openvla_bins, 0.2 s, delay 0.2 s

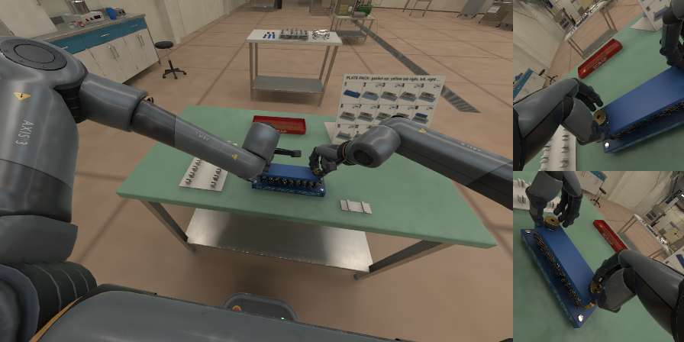R 212 -3 592, -1 63 77, -28 -74 61, 22, tips 14 27 123, 25 65 125, 6 66 125, -13 57 121. L 33 -26 610, 0 64 77, -5 77 -64, 43, tips 17 -17 123, 26 -76 125, 6 -76 124, -15 -76 121. Base. Camera 542, 0 -66 -75

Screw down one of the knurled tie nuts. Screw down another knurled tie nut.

128 128 128 128 147 150 17 128 128 128 128 128 128 128 128 128 128 128 128 128 128 128 128 128 128 113 128 128 128 128 128 128 128 128 128 128 128 128 128 128 128
